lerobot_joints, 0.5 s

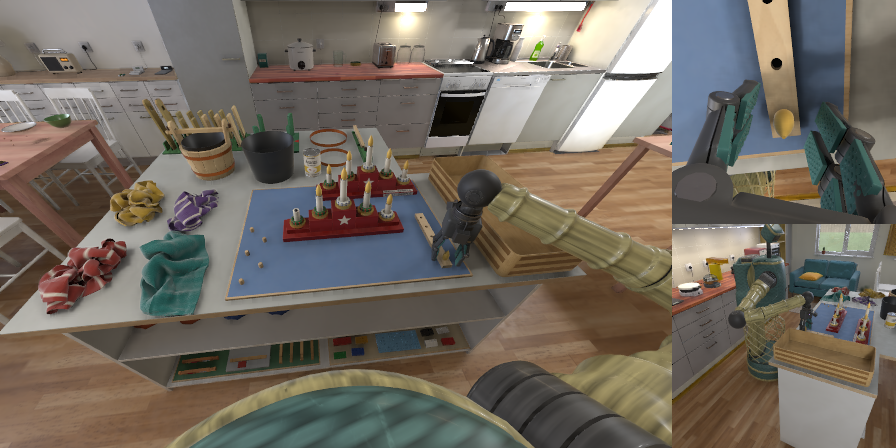R joints 144 103 41 134 -95 -100 -107, 446 -493 45, 0 0 -100, -61 -79 0, 54. Torso joints 558. Base. Head -20 43. Camera 128 -29 592, 69 -25 -68, -34 -94 0
{"j1.pos": 143.7, "j2.pos": 103.0, "j3.pos": 41.2, "j4.pos": 133.6, "j5.pos": -94.8, "j6.pos": -100.2, "j7.pos": -107.2, "grip.pos": 48, "t1.pos": 558.3, "forward.pos": 0.0, "left.pos": 0.0, "turn_left.pos": 0.0, "pan.pos": -20.1, "tilt.pos": 43.0}

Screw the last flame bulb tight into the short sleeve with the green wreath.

{"j1.pos": 143.7, "j2.pos": 103.1, "j3.pos": 41.3, "j4.pos": 133.7, "j5.pos": -95.2, "j6.pos": -100.0, "j7.pos": -107.2, "grip.pos": 15, "t1.pos": 558.3, "forward.pos": -0.1, "left.pos": 0.0, "turn_left.pos": 0.0, "pan.pos": -20.0, "tilt.pos": 43.0}
